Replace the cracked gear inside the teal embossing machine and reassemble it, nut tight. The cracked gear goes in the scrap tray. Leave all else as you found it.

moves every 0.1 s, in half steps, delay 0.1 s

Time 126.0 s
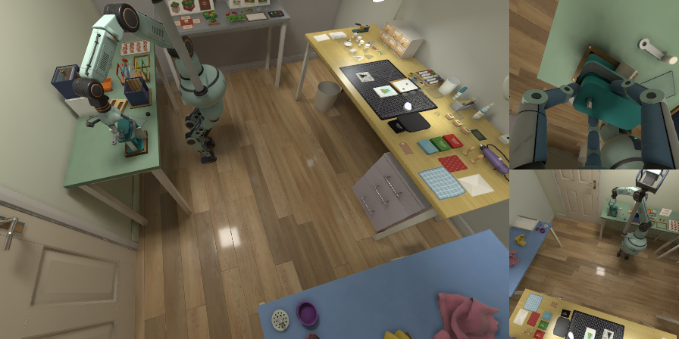C559 R340698428503600501476500597055t500468645i533517646m468517646e363606506

hold
hold
R500496500499502498500
hold
R500498500500500500500i479492493m519492494
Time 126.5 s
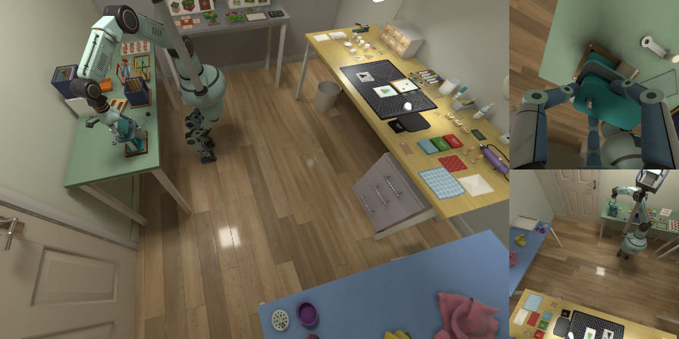C559 R340698428505600501476500597054t500468645i533517646m468517646e362607506

hold
hold
R500496500
hold
R500494500
hold
R500494500
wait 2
R500498500
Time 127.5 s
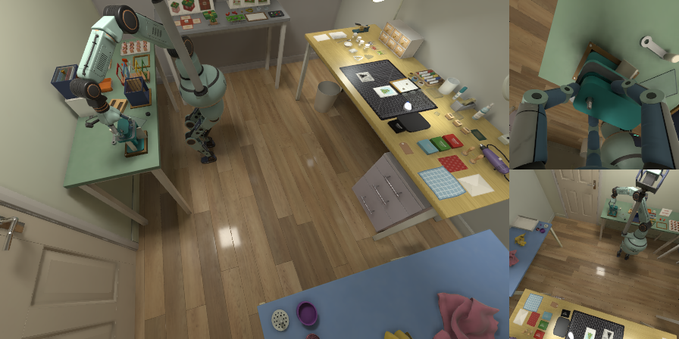C559 R340698428504600502476500597055t500468645i532518646m468517646e362607506

R500500500
R498500501t500509497i479492493m520492493
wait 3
R498500501
hold
hold
R498498501m521493493
R498496501
R498494501
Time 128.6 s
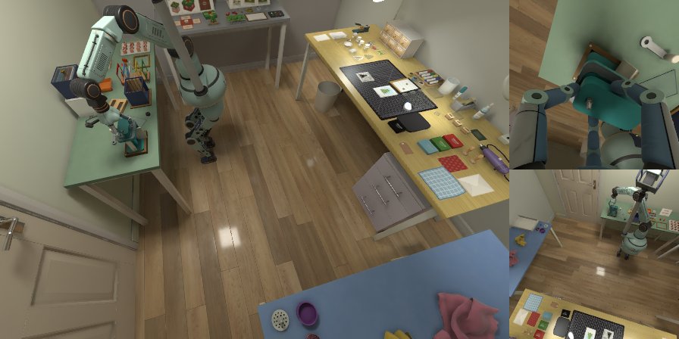C559 R340698428504600501476500597054t500468645i532518646m468517646e362607506

hold
hold
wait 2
R501494502499500504500
R501494502498500509500
R502494501496500509500
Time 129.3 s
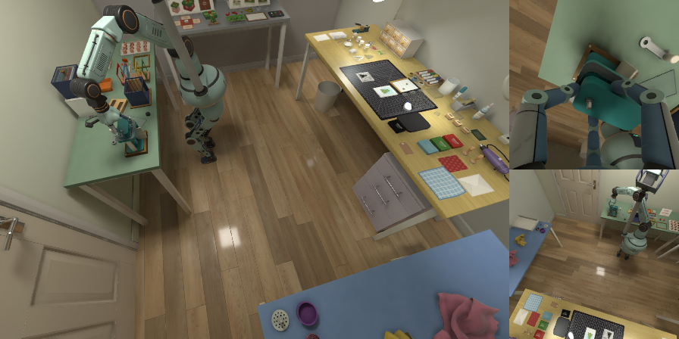C559 R339698428502600501476499597055t500468645i532518646m468517646e363606506

R502494499
R500494500501500496500i479493493m521494493
R500494500503500489500
R500494500504500484500
R498494501504500484500
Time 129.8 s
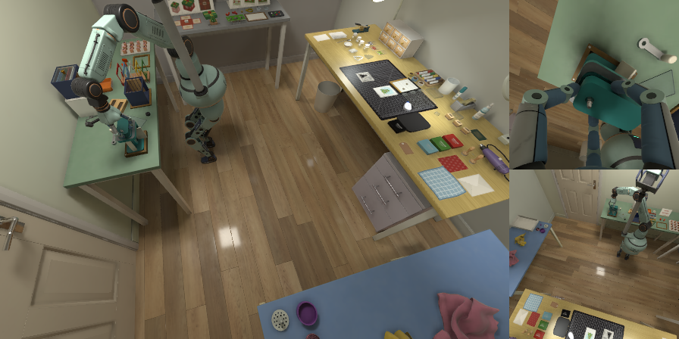C559 R340697428504600502476499597055t500468645i532518646m468518646e362607506

hold
R500496500498500501500
R502496499498500507500
R502494499498500509500
R502494499498500507500
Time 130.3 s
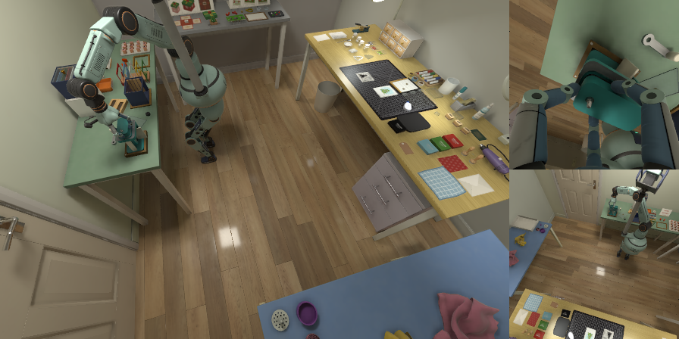C559 R340697428506600502476499597055t500468645i532518646m468518646e362607506

hold
Rm521493493
R500496500
hold
hold
R501496502500500506500
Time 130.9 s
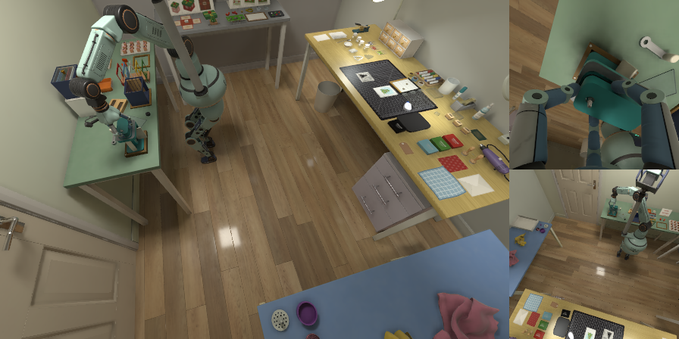C559 R340697428504600501476500597055t500468645i533518646m468518646e362607506

R502496501497500511500i478493493
R502496501495500512500
R502496501498500509500
R500494500501500496500
R498494501503500482500
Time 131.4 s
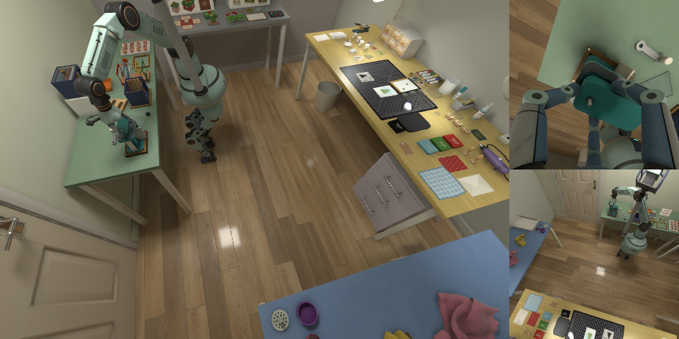C559 R340697428497600500476499597055t500468645i533518646m468518646e364605507

R498496501506500478500
R498496501506500478500
R498496501503500489500
R500496500499500502500
R501496502497500511500
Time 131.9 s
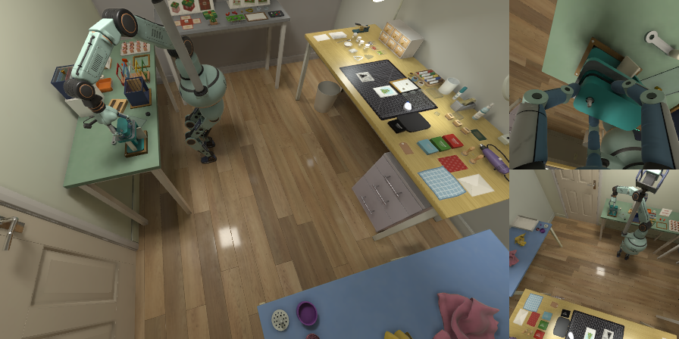C559 R340697428512599504476499597055t500469645i532518646m468518646e361609505

R502496501495500514500
hold
R500496500t500508498
hold
Rm522493493
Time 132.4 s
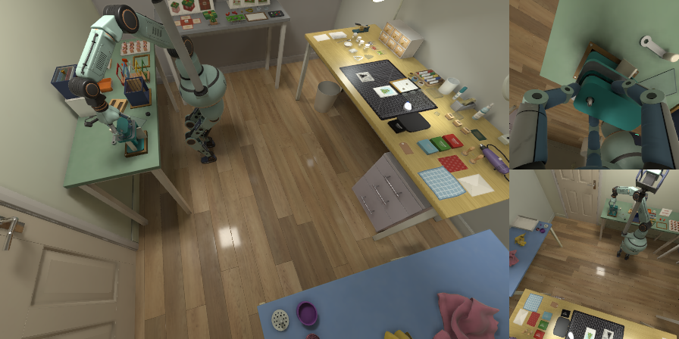C559 R340697428505600501476500597055t500469645i532519646m468518646e362607506

hold
Rt500508497
R500496500499500502500
R500496500498500507500
R501496502497500511500
R501496502497500513500
R502496499498500509500
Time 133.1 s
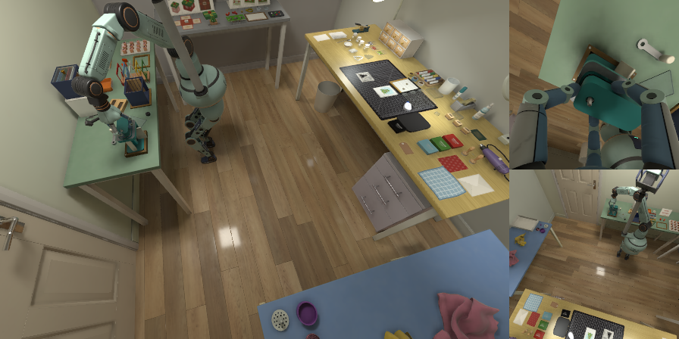C559 R340696428498600500476500597055t500468645i532519646m468518646e364604508

R500496500501500496500
R498496501503500482500
R498496501506500476500
R498496501506500478500
R498496501503500489500
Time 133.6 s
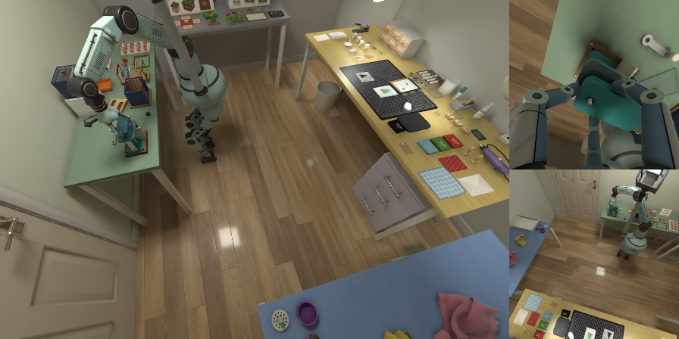C559 R340696428511599503476500597055t500469645i533519646m468518646e361609505

R500496500499500502500
R501496502497500511500t500507498
R502494501495500514500i477493493
hold
R500496500m522493492
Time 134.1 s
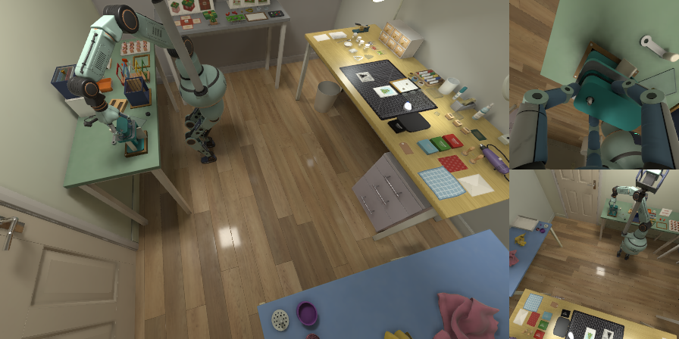C559 R340696428505600501476500597055t500468645i533519646m468518646e362606507

hold
hold
R500496500498500507500
R501496502497500513500
R502496501497500513500
R502496499498500509500
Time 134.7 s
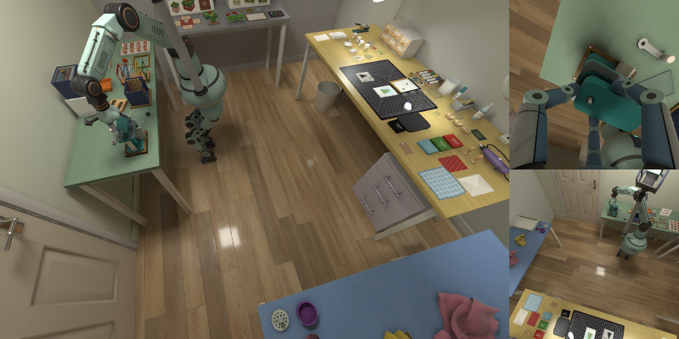C559 R340696428499600500476500597055t500468645i532519646m468518646e364604508

R500496500501500496500
R498496501503500482500
R496496501506500476500m522494493
R496498501506500478500
R498500501504500491500
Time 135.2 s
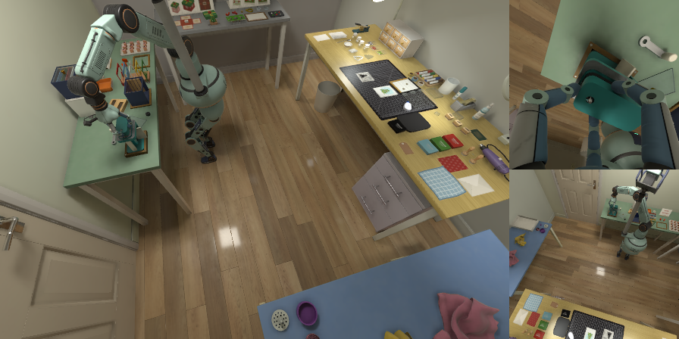C559 R340695428510600503476500597055t500469645i532519646m468518646e361608505

R502500499499500502500m522494492
R502498499497500511500
R502498501497500513500
hold
R500500500499500502500
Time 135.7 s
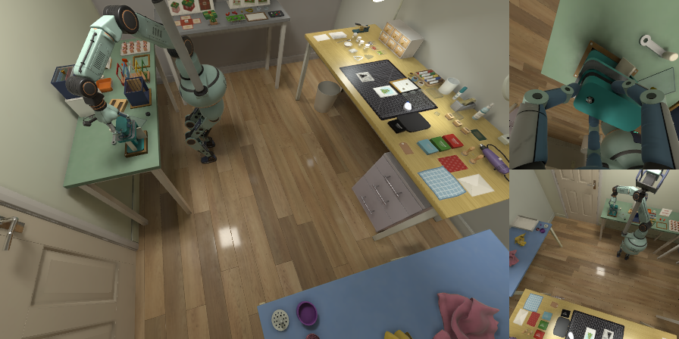C559 R340695428505600502476500597055t500469645i532519646m468518646e363606507

hold
hold
hold
R500490500t500506498i479494494m521495494
R500476500t500505498i480494494m520495494
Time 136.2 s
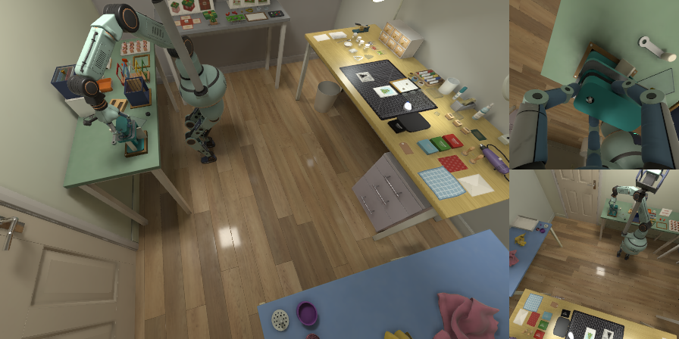C559 R340694428505600501476500597055t500469645i533519646m468518646e363606507

R500460500i480495494m519495494
R497452503
R484460509t500504499i481495495m519496495
R464476514i481495494
R439496525m518496495
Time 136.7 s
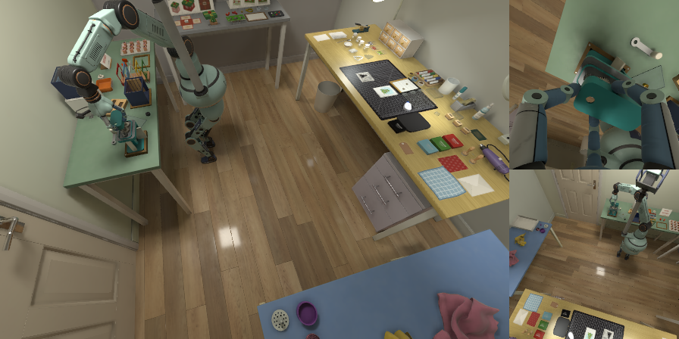C559 R336684430505600501476500597055t500468645i533519646m468518646e362604509

R415512536498500501500m519495494
R403528539
R398540543
R397548541498500501500
R399556540
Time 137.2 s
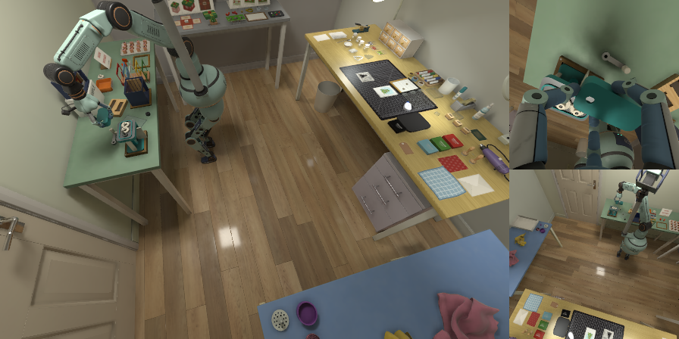C559 R310692441505600500476502597055t500468645i533519646m468518646e351607513

R405562539499500502500
R411570539499500502500
R418580535
R429586528498500501500
R450588520
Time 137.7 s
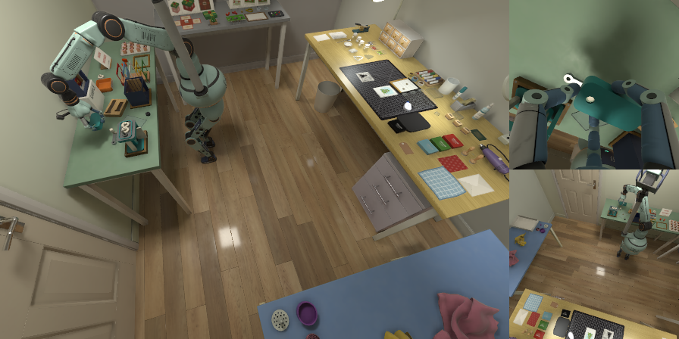C559 R287713450505600498476503597055t500468645i533519646m468518646e337619513

R468582513499500502500t500503499
R485568506
R496550501
R500532500
R500520500
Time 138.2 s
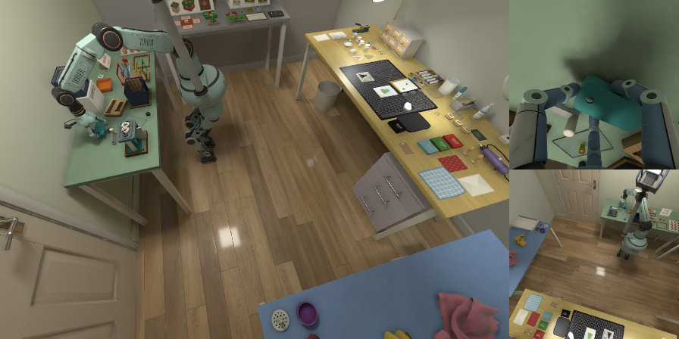C559 R282730452504600498476503597055t500468645i533519646m468518646e333628512

hold
Rm518496495
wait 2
Rt500502500i490498498m509498498
Rt500499500i499500500m501500500
Rt500498500i502501500m498501500
Rt500496500i503502500m497502500
Rt500489500i508505500m492505500
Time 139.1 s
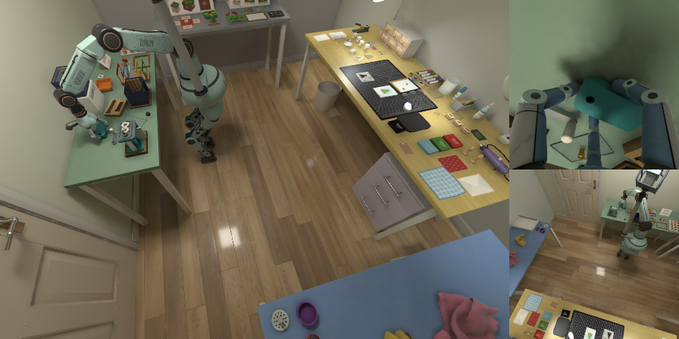C559 R282730452504600498476503597060t500466645i535520646m466519646e333628511

Rt500489501
Ri504502500m496503501
Rt500496501
hold
hold
R500496500t500499500
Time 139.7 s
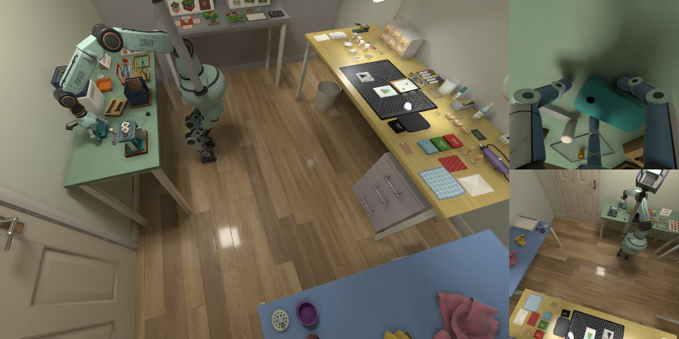C559 R282730452504600497476503597077t500454647i541523647m460523647e333628511

R500492500
R500484500
R500476500
R500474500
R500480500
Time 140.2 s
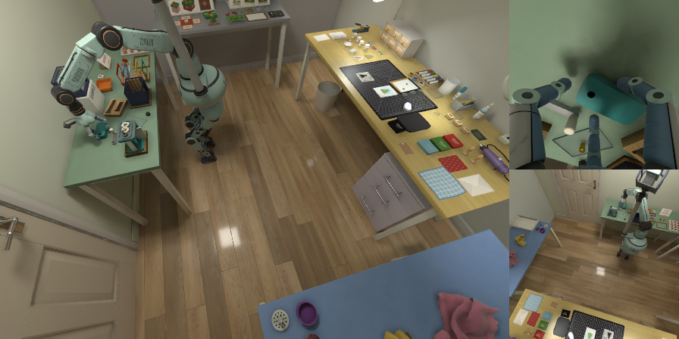C559 R282726452504600497476503597078t500453647i541523647m460523647e333626512

R500488500
R500494500
hold
hold
hold
R508492498500490500500t500512500i490494500m510494500
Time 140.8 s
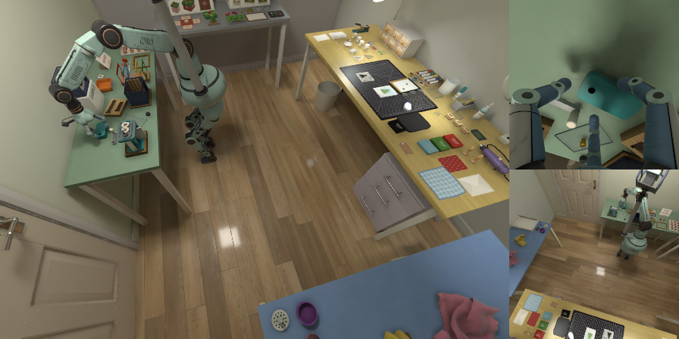C559 R282724452504600497476503597078t500453647i541523647m460523647e334625513

R519482495498476501500
R535466492499452502500t500512500i489494500m511494500
R549452491499430502500t500512500i489494500m511494500
R560440485499410502500t500512500i489494500m511494500
R566436484499396504500t500512500i489494500m511494500
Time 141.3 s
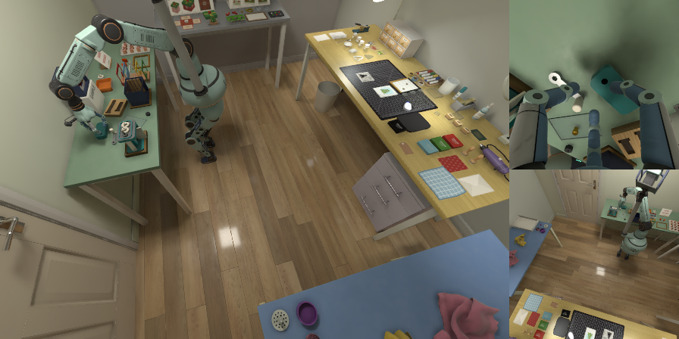C559 R291715450503600497438504578045t500471647i527515647m474515647e341615514

R570434483499388504500t500503499i496498499m504497499
R570436483499388502500t500507497i491495496m509494496
R570436483501388502500t500502499i497498499m503498499
R568438483501390504500t500507498i493496497m508496497
R572438484501388502500t500509497i489494495m511494495
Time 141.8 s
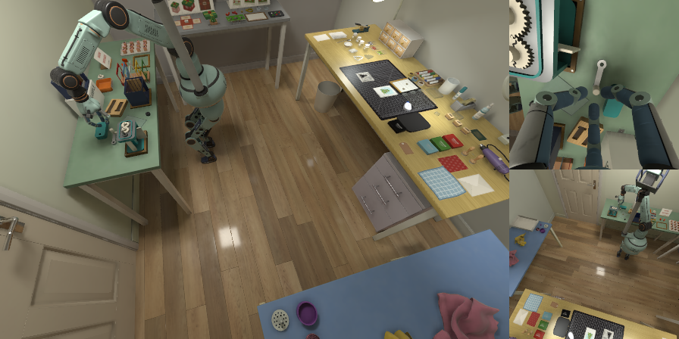C559 R310697445501600499401501484022t500481645i517509645m484509645e353603517

R572438484501388502500t500498502i501501502m498501502
R574440482501388502500t500499501i500500501m500500501
R572446482502396501500t500494503i507504504m493504504
R564456484502412501500
R555472487502432501500
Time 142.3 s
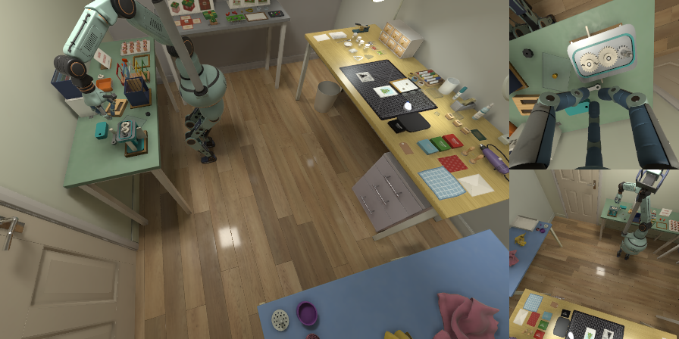C559 R330681441500600500461500408019t500482646i515509645m486508646e363596519

R539496489500456500500
R521516494499478498500
R508522498
R501518498500498500500
R500512500
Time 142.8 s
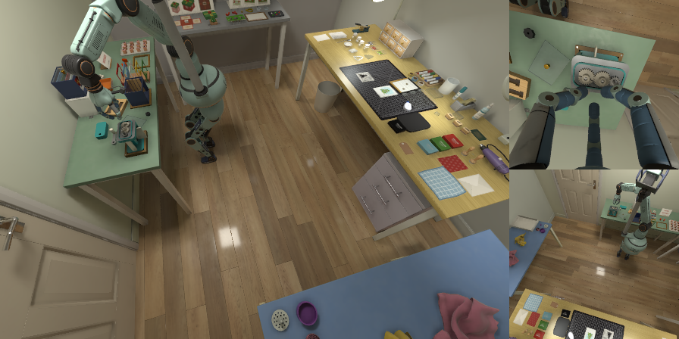C559 R337682439500600500490500401023t500480647i517510646m483510647e365596518

R500506500
R500502500
hold
hold
R498512507500502500500
R496526516500506500500
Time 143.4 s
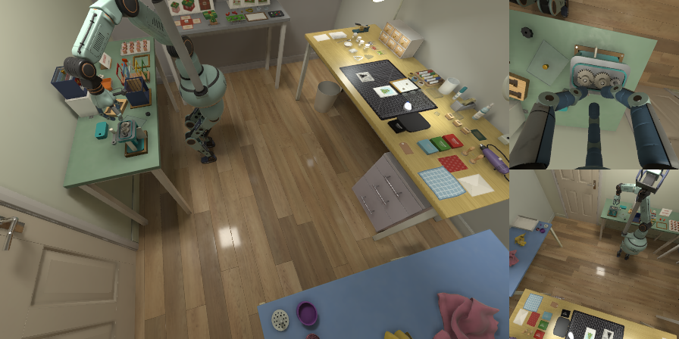C559 R337684439500600500490500401023t500480647i517510646m483510647e364596518

R493542521500506500500
R494552522500506500500
R496552516
R497540505500502500500
R500528500
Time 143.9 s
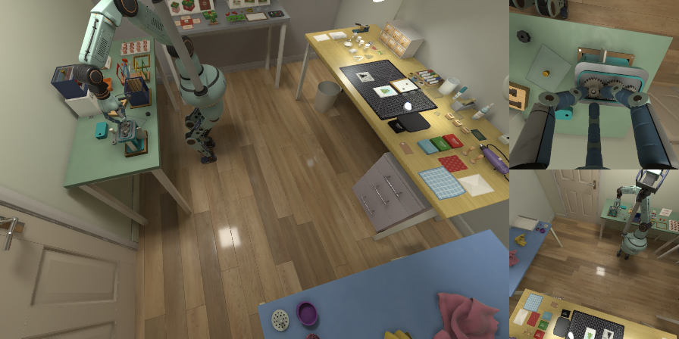C559 R336696443500600500485500401023t500480647i517510646m483510647e363597518

R500518500
hold
Rm499501500
hold
Rm498501501
Rt500505500i496497500m502499501
hold
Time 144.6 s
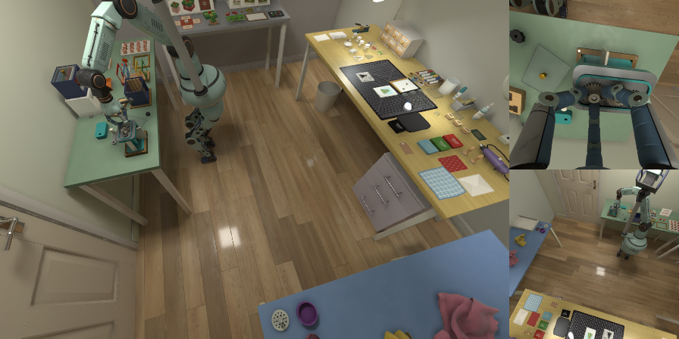C559 R336698443500600500485500401023t500480647i518510647m484510646e362597517

Rt500505500i499500500m503498501
Rt500500499i500500499m504498500
Rt500508496i489493495m508495496
Rt500516492i479488489m516491490
Rt500522488i472484482m522487484
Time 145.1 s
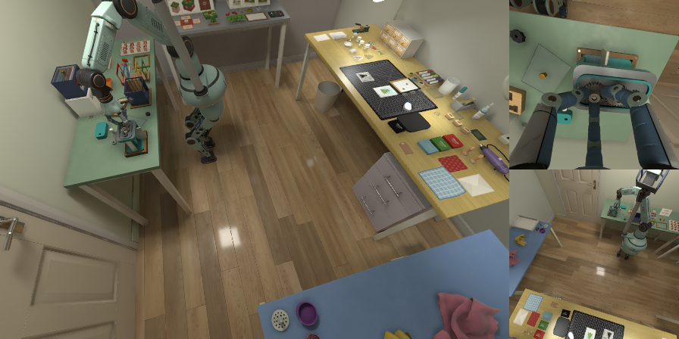C559 R336698443500600500485500401018t500483647i517510647m488507646e362597517

hold
hold
hold
hold
R498496501
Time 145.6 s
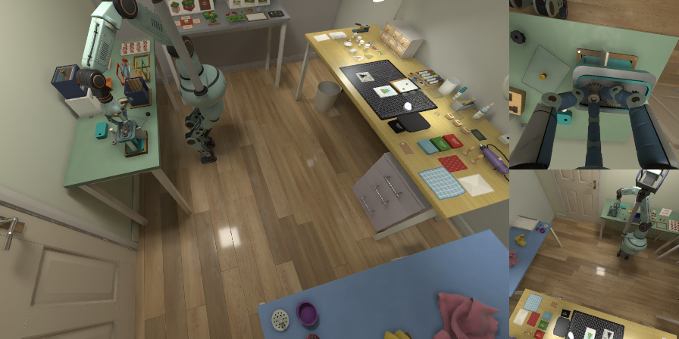C559 R336698443500600500485500401017t500483647i515511647m488507645e362597517

R498488501
R500478500
R500472500
R500470500
R500474500i480486486
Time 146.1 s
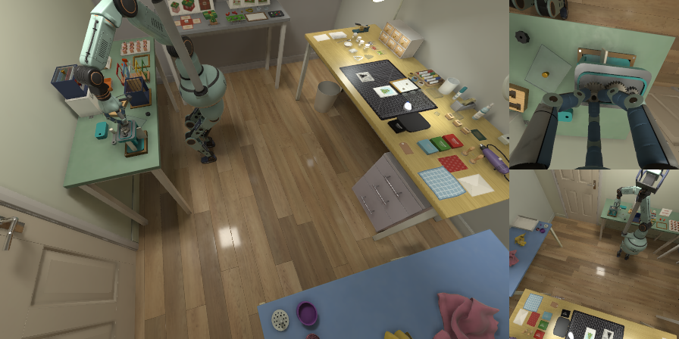C559 R336693443500600500485500401010t500486646i510508645m490506644e363596519

R500486500t500516491i483488488m517490488
R500496500t500513494i487490492m513492492
hold
hold
R497500511500502500500t500512494i488491493m511493493
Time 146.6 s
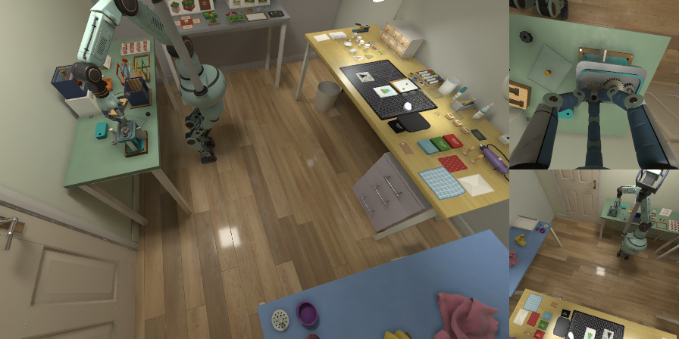C559 R336691443500600500485500401011t500486646i511508645m490506644e363595519

R492498525t500510495i490493494m509495495
R486496545500506500500t500509496i492494495m507495496
R479494566500510500500t500508497i493495496m506496497
R468492588500512500500t500507497
R460492602500514500500
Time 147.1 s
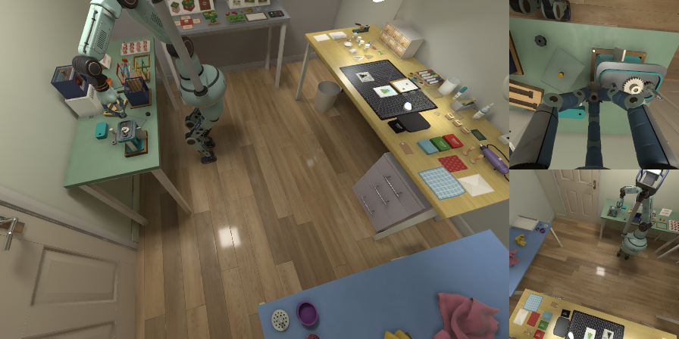C559 R331690458500600500478500402012t500485647i511509645m489506645e363589530

R453492608502518499500i494496497
R450492605502520499500t500508496i493495496m507496496
R446494604502520499500i492495496m508495495
R444494605502520501500
R441496601502520501500
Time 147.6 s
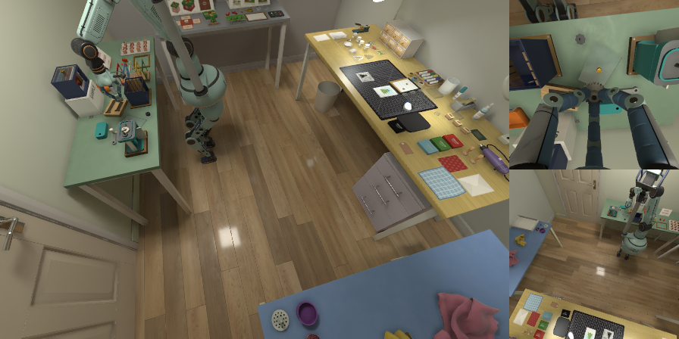C559 R317688487500600499461500408012t500486646i511509646m489506645e365583547

R437496601502522499500
R434498597502522499500
R432500598502520501500
R429502596502520501500
R426502593502522501500
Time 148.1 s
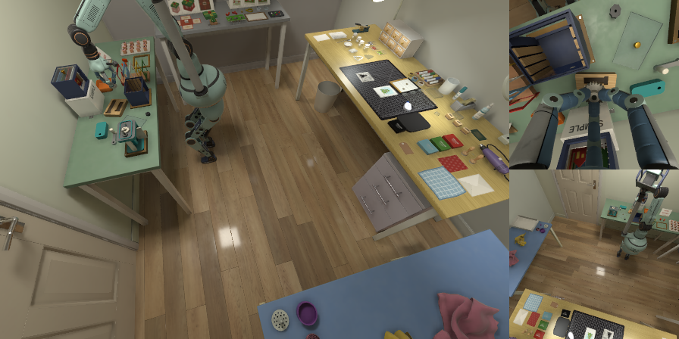C559 R299688515500600500443500418012t500486646i511509646m489506644e363582555

R423504590502522501500
R419506589501522502500
R418512585501520502500
R415514584502520501500
R412518580502520499500
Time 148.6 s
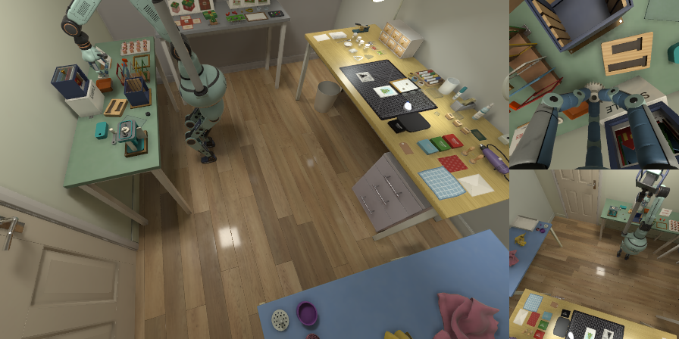C559 R278690539500600500428500431012t500486646i511509646m489506644e352586559

R411524576502520499500
R411532575501518502500
R415540567501514502500
R422552555502510501500
R435564543502508501500
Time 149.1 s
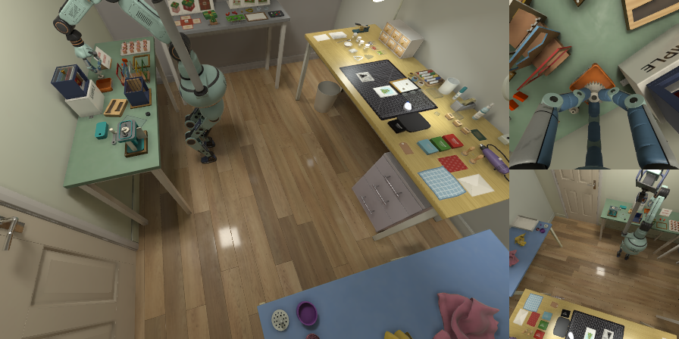C559 R255700559501600500418501443012t500486646i511509646m489506644e333599563

R459564524
R480558510501502502500
R492542502t500506497i494497497m507496496
R498524501t500505498i496498498m505497497
R500514500
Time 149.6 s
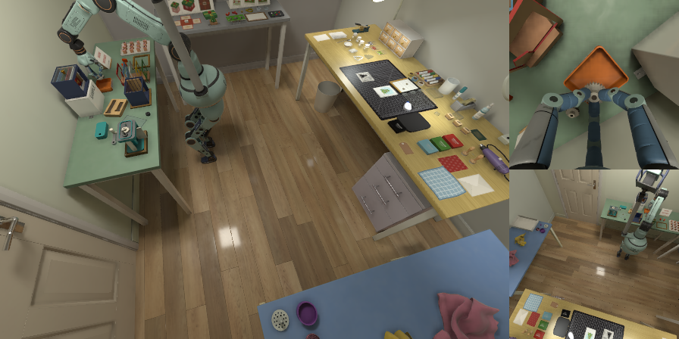C559 R249713562501600500417501445012t500486646i511510646m489506645e325607564

R499506498m506496497
hold
hold
hold
R498510499
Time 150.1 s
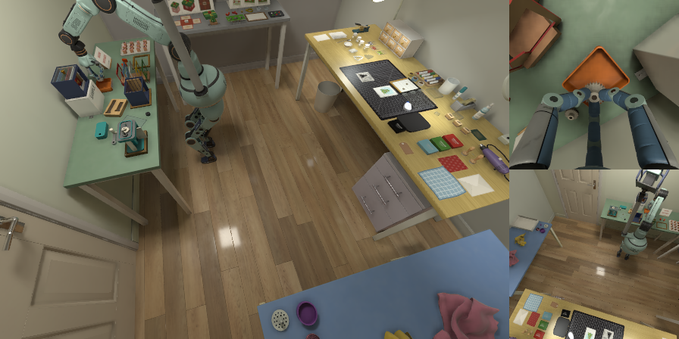C559 R249714562500600500417500445012t500485646i512510646m489507645e324608564

R497524497
R496542495
R497552497
R498548499
R500538500
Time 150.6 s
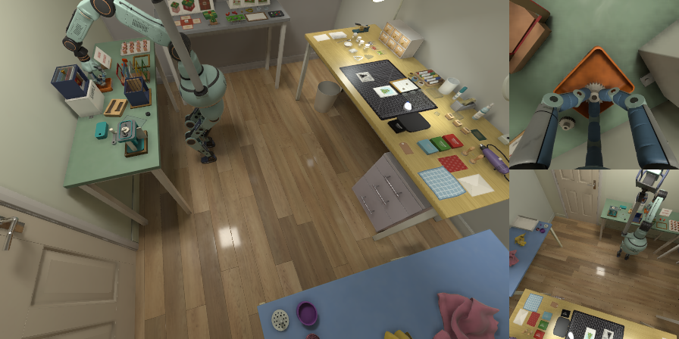C559 R248725561501600500417501445012t500485646i512510646m489507645e320613564

R500524500
R500514500
R500506500
hold
Ri495497498m508495495
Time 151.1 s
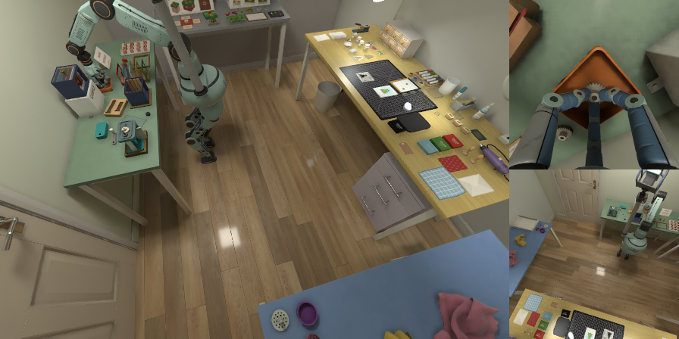C559 R248728561500600500417500445012t500486646i511510646m489507645e319615564

Rt499505497i494497497m509495494
Rt500504498i495497498m507496496
Rt500501499i498499499m502499499
Rt500499500i501501500m499500500
Rt500497500i503502500m497501500
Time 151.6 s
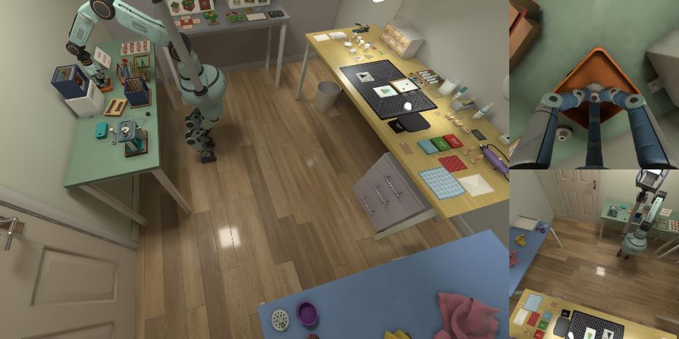C559 R248728561500600500417500445014t500485646i512510646m488507645e319615564

Rt500495500i505502500m496502500
Ri504502500m496502500
Rt500496500i503500500m497502501
Rm497501501
Ri502499501
Rm498501501
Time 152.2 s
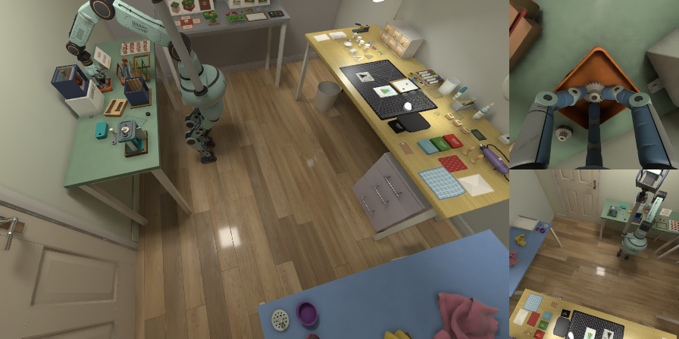C559 R248728561500600500417500445026t500479646i518511646m482510646e319615564

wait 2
R500488500i501500500
R500476500
R500464500
R497458505500502500500
R487460522500508500500
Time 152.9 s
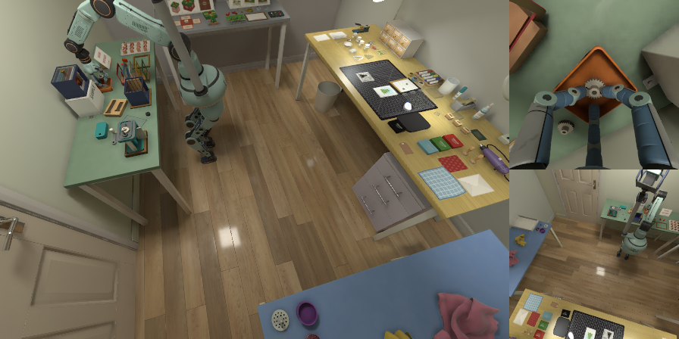C559 R248722562500600500417500445027t500479646i519511647m482510646e321611564

R474470542500516500500
R460478565500522500500
R448486583500526500500
R447494585500528500500
R452504580500528500500
